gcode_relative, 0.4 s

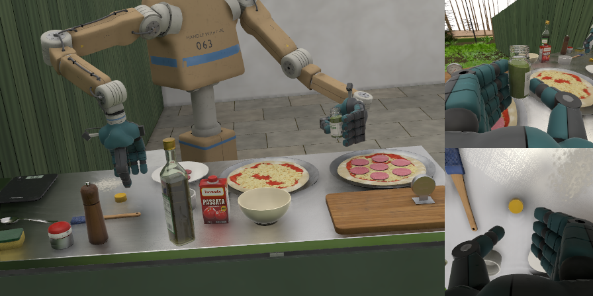R 304 -591 88, 0 6 -100, -74 68 4, 58, tips 0 -44 181, 43 40 184, 14 40 184, -14 40 184, -43 40 184. L 684 4 127, 30 -95 -5, -95 -30 -1, 35, tips 0 33 179, 43 -28 183, 14 -28 183, -14 -28 183, -43 -28 183. Camera 1755 -1454 741, -71 62 -34, 68 73 -10

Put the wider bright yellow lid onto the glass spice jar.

T1 G91 G1 X-17.9 Y-24.4 Z-21.0 A-2.1 B0.2 C2.5 S57.7
T2 G91 G1 X0.5 Y0.3 Z-0.8 A0.0 B0.0 C0.0 S20.6
T2 M100 (thumb) 0.0 1.4 1.9
T2 M100 (middle) 0.0 1.7 -0.3
T2 M100 (ring) 0.0 1.7 -0.3
